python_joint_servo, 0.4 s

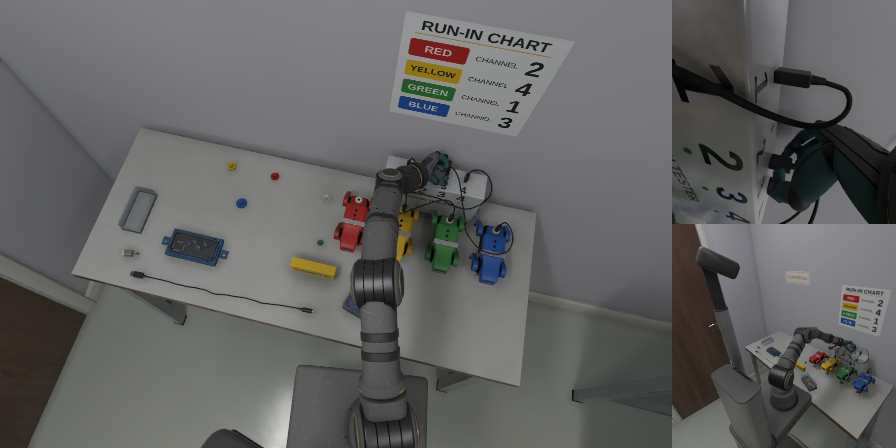R joints -11 60 -16 67 102 -42 -120, 674 -141 162, -2 -80 -60, 97 -16 18, 5, tips 14 26 90, 15 50 92, 6 38 52. Torso joints 590. Base. Camera 61 87 1245, 38 4 -92, 10 -100 0
arm.servo_j([-0.197, 1.043, -0.275, 1.167, 1.775, -0.732, -2.086])
arm.gripper.move(0.005)
arm.move_thumb(0.014, 0.026, 0.090)
arm.move_index(0.015, 0.050, 0.092)
arm.move_middle(0.006, 0.038, 0.052)
torso.move(0.590)
base.move(0.000, 0.000, 0.000)

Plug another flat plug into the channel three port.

arm.servo_j([-0.234, 1.047, -0.323, 1.211, 1.702, -0.721, -1.935])
arm.gripper.move(0.010)
arm.move_thumb(0.013, 0.022, 0.090)
arm.move_index(0.015, 0.053, 0.092)
arm.move_middle(0.006, 0.038, 0.053)
